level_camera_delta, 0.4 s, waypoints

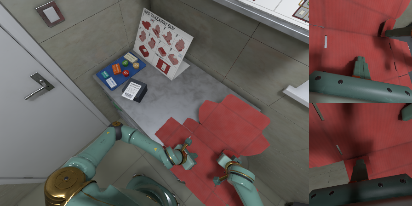R 321 781 83, 17 89 42, -76 -15 63, 0. L 178 802 99, 68 72 12, 45 -29 -84, 0. Base. Camera 1670, -4 89 46, 100 4 0

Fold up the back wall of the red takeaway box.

R485501490500498509500 L499496498499502503501 B500500500
